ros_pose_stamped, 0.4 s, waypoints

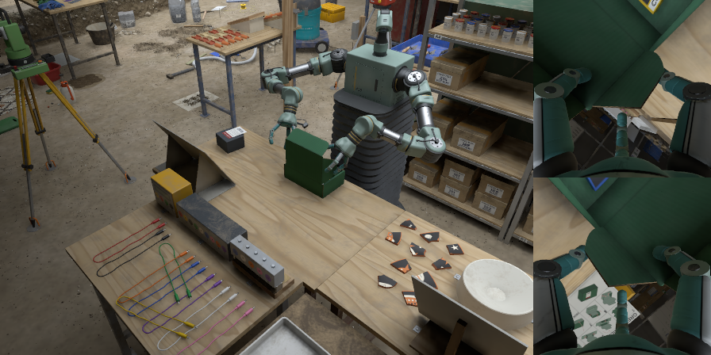R 562 -128 959, 62 31 -72, 64 33 70, 96, tips 0 -57 147, 48 29 147, -48 28 147. L 565 137 961, 62 -33 -72, -63 34 -70, 96, tips 0 57 147, 48 -28 147, -48 -28 147. Base. Camera 1774 1049 2030, -55 -59 -60, -71 70 -4
right_pose: {position: {x: 0.5622, y: -0.1284, z: 0.9588}, orientation: {x: 0.485, y: 0.790, z: 0.318, w: 0.199}}
right_gripper: {position: 0.0959}
right_thumb: {thumb_x: 0.0000, thumb_y: -0.0566, thumb_z: 0.1467}
right_index: {index_x: 0.0481, index_y: 0.0286, index_z: 0.1467}
right_middle: {middle_x: -0.0480, middle_y: 0.0276, middle_z: 0.1468}
left_pose: {position: {x: 0.5652, y: 0.1373, z: 0.9614}, orientation: {x: -0.475, y: 0.795, z: -0.323, w: 0.195}}
left_gripper: {position: 0.0963}
left_thumb: {thumb_x: 0.0000, thumb_y: 0.0565, thumb_z: 0.1467}
left_index: {index_x: 0.0484, index_y: -0.0282, index_z: 0.1467}
left_middle: {middle_x: -0.0485, middle_y: -0.0279, middle_z: 0.1467}
base: {forward: 0.0000, left: 0.0000, turn_left: 0.000}

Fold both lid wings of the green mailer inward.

right_pose: {position: {x: 0.5554, y: -0.0948, z: 0.9645}, orientation: {x: 0.535, y: 0.758, z: 0.304, w: 0.219}}
right_gripper: {position: 0.0957}
right_thumb: {thumb_x: 0.0000, thumb_y: -0.0556, thumb_z: 0.1467}
right_index: {index_x: 0.0482, index_y: 0.0289, index_z: 0.1467}
right_middle: {middle_x: -0.0481, middle_y: 0.0279, middle_z: 0.1468}
left_pose: {position: {x: 0.5565, y: 0.1051, z: 0.9660}, orientation: {x: -0.526, y: 0.763, z: -0.309, w: 0.215}}
left_gripper: {position: 0.0965}
left_thumb: {thumb_x: 0.0000, thumb_y: 0.0563, thumb_z: 0.1470}
left_index: {index_x: 0.0480, index_y: -0.0286, index_z: 0.1468}
left_middle: {middle_x: -0.0488, middle_y: -0.0280, middle_z: 0.1467}
base: {forward: 0.0001, left: 0.0000, turn_left: 0.000}
